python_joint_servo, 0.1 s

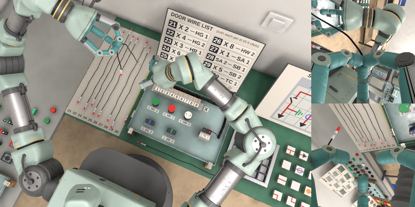R joints 102 20 -80 92 -95 87 18, 490 61 334, 0 52 -86, -86 -44 -26, 44, tips 0 -30 132, 26 15 132, -26 15 133. L joints 107 45 -57 84 -77 104 -25, 457 135 561, 1 -85 -53, 58 -43 69, 0, tips 0 6 133, 6 -4 134, -7 -4 134. Torso joints 385. Base. Camera 191 -98 1196, 24 11 -96, 41 -91 0
right.servo_j([1.779, 0.351, -1.395, 1.610, -1.660, 1.521, 0.314])
right.gripper.move(0.044)
right.move_thumb(0.000, -0.030, 0.132)
right.move_index(0.026, 0.015, 0.132)
right.move_middle(-0.026, 0.015, 0.133)
left.servo_j([1.874, 0.781, -0.994, 1.472, -1.350, 1.818, -0.441])
left.gripper.move(0.000)
left.move_thumb(0.000, 0.006, 0.133)
left.move_index(0.006, -0.004, 0.134)
left.move_middle(-0.007, -0.004, 0.134)
torso.move(0.385)
base.move(0.000, 0.000, 0.000)

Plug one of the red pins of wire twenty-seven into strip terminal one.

right.servo_j([1.729, 0.307, -1.355, 1.602, -1.669, 1.437, 0.373])
right.move_thumb(0.000, -0.030, 0.133)
right.move_index(0.026, 0.015, 0.133)
left.move_thumb(0.000, 0.002, 0.130)
left.move_index(0.000, 0.000, 0.129)
left.move_middle(0.000, 0.000, 0.129)
